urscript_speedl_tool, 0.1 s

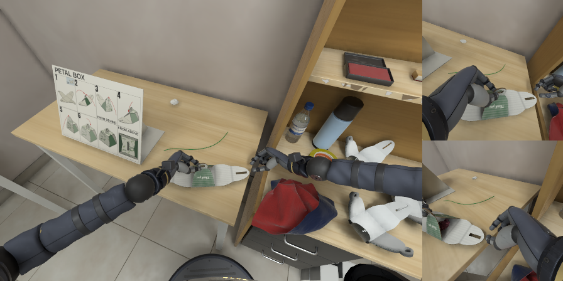R 164 615 359, -70 71 -9, -13 0 99, 5, tips 15 33 124, 16 61 125, 6 43 74, -10 40 66, -22 39 59. L -47 570 331, 75 64 14, 18 0 -98, 0, tips 15 -38 124, 17 -52 126, 7 -45 63, -10 -42 56, -22 -42 51. Base. Head -3 52. Camera 651, 0 79 62, 100 0 0

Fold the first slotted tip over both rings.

speedl(in_tool([-0.031, -0.046, 0.048, -0.15, -0.01, 0.16]), a=5) # right
rq_move(243) # right
set_thumb([0.000, 0.000, 0.000]) # right
set_index([0.000, 0.000, 0.000]) # right
set_middle([0.000, 0.000, 0.000]) # right
set_ring([0.000, 0.000, 0.000]) # right
set_little([0.000, 0.000, 0.000]) # right
speedl(in_tool([0.000, 0.000, 0.000, 0.00, 0.00, 0.00]), a=5) # left
rq_move(255) # left
set_thumb([0.000, 0.000, 0.000]) # left
set_index([0.000, 0.000, 0.000]) # left
set_middle([0.000, 0.000, 0.000]) # left
set_ring([0.000, 0.000, 0.000]) # left
set_little([0.000, 0.000, 0.000]) # left
set_base([0.000, 0.000, 0.00])
set_head([0.00, 0.00])
